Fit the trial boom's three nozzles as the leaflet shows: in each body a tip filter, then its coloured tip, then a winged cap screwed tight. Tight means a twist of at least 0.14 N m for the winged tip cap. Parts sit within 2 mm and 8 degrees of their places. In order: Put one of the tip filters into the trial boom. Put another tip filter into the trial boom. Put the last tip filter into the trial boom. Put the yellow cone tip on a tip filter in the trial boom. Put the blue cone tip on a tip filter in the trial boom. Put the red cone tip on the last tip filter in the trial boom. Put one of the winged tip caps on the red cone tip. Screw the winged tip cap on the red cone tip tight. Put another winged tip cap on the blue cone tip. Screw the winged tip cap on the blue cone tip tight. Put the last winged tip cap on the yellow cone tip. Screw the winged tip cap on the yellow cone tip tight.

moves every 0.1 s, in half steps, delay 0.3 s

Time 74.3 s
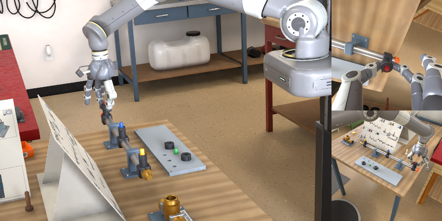C518 R434655741500600500462500593027t500474676i530595676m500524677r470598676e516545705

R500500502500602500500
R500500502500602500500
R500500502500602500500
R500500502502604500500
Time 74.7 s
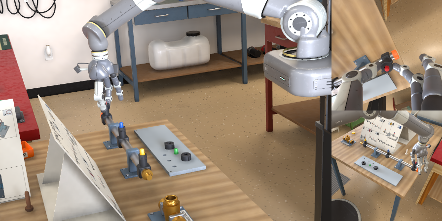C518 R434655741500600500540500592027t500474676i530595676m500524677r470598676e514545701

R500500500502604500500
R500500502500602500500e493504485
R500500502500602500500
R500500502500602500500
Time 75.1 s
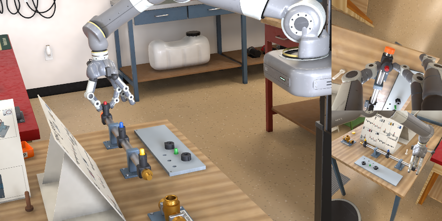C518 R434655741500600500594500535027t500474676i530595676m500524677r470598676e512546695

R500500500500586500500
R502500500500562498500
R502500502502536498500
hold
